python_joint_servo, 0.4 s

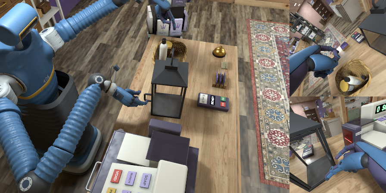R joints 95 44 -71 127 -142 89 -40, 733 -65 134, 56 59 -59, 71 -70 -3, 35, tips 15 5 144, 15 77 142, 6 35 80, -9 31 71. L joints 120 48 -71 96 80 -98 46, 745 284 332, 0 0 -100, -100 0 0, 0, tips 34 -90 107, 30 -118 142, 6 -31 68, -9 -28 61. Torso joints 223. Camera 924 -746 970, -16 63 -76, 97 25 0
right.servo_j([1.655, 0.760, -1.231, 2.211, -2.486, 1.558, -0.691])
right.gripper.move(0.035)
right.move_thumb(0.015, 0.005, 0.144)
right.move_index(0.015, 0.077, 0.142)
right.move_middle(0.006, 0.035, 0.080)
right.move_ring(-0.009, 0.031, 0.071)
left.servo_j([2.093, 0.842, -1.236, 1.682, 1.392, -1.706, 0.795])
left.gripper.move(0.000)
left.move_thumb(0.034, -0.090, 0.107)
left.move_index(0.030, -0.118, 0.142)
left.move_middle(0.006, -0.031, 0.068)
left.move_ring(-0.009, -0.028, 0.061)
torso.move(0.223)

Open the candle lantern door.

right.servo_j([1.661, 0.696, -1.242, 2.197, -2.495, 1.595, -0.670])
right.gripper.move(0.034)
right.move_thumb(0.015, 0.006, 0.144)
right.move_middle(0.007, 0.034, 0.080)
right.move_ring(-0.009, 0.032, 0.070)
left.move_middle(0.006, -0.030, 0.068)
left.move_ring(-0.009, -0.028, 0.062)
